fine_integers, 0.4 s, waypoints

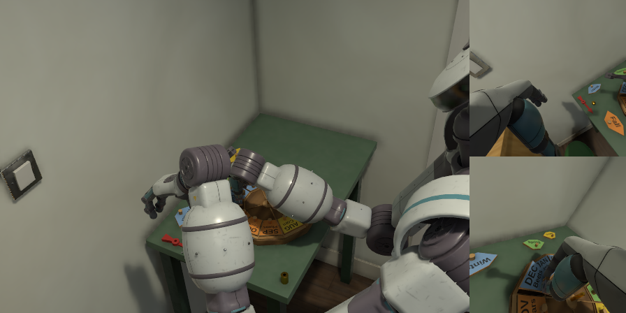R 729 -164 76, 10 2 -99, 46 -89 3, 0, tips 21 42 153, 24 71 155, 9 56 78. L 674 189 315, 0 0 -100, -100 0 0, 119, tips 21 14 152, 30 -130 154, 6 -130 154. Base. Camera 45 870 1205, 43 -66 -62, -86 -50 -8
72887,-16430,7557,30405,7434,1661,33,2107,4245,15309,2430,7052,15465,867,5582,7817,67358,18891,31494,22214,-22213,0,11900,2137,1351,15194,2994,-12959,15360,580,-13010,15448,0,0,0

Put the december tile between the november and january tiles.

72887,-16430,6757,30479,7465,1756,0,2242,5489,14879,2623,5729,14992,867,5582,7802,67362,18728,31425,22213,-22215,-1,11900,2135,1351,15194,2995,-12959,15360,581,-13010,15448,-5,36,-1
